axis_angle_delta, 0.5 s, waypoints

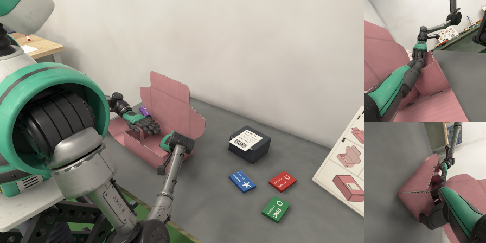R 444 -95 823, 55 2 -84, -2 100 2, 24, tips 15 30 123, 21 68 125, 4 69 124, -13 66 122, -28 68 109. L 429 102 792, -13 -55 -82, -8 83 -55, 28, tips 51 -105 74, 26 -143 97, 4 -153 102, -18 -145 98, -40 -122 86. Base. Camera -119 -643 1510, 61 56 -56, 68 -73 0

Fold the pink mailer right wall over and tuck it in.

right position: 0.8 -0.1 -0.9; rotation: -0.07 -1.00 -0.06 8.3; gripper: 0.5; thumb: 0.0 1.4 -0.4; index: -0.1 -1.3 -0.3; middle: 0.0 -0.4 0.0; ring: 0.0 -0.2 0.0; little: 0.0 -0.3 0.0
left position: -0.2 0.0 -1.1; rotation: -0.07 1.00 -0.06 1.1; thumb: 0.0 0.1 0.1; index: 0.0 0.0 0.0; ring: 0.0 0.0 -0.1; little: 0.0 0.1 0.1
base: 0.0 0.0 0.0
